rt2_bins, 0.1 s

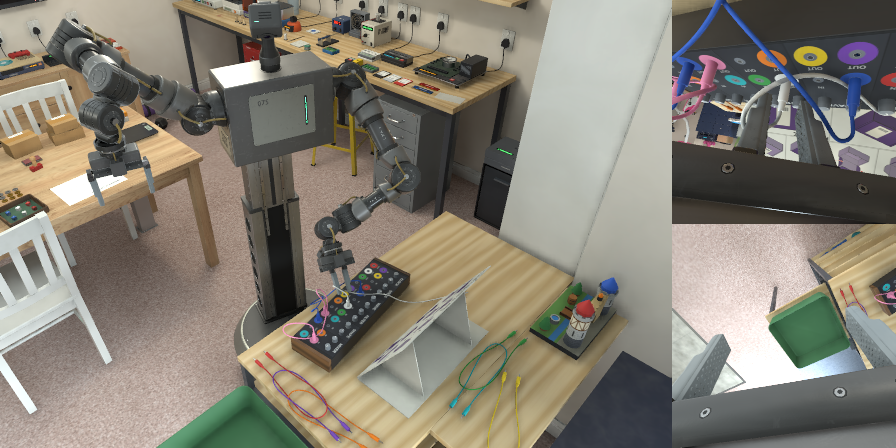R 373 -513 1387, 0 0 -100, 0 100 0, 110. L 485 31 901, 71 -5 -71, 6 100 -2, 24. Base. Camera 1558 -504 2115, -71 34 -62, 44 90 -2

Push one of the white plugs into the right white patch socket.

0 128 128 128 128 128 128 0 120 129 137 128 128 128 199 128 128 128
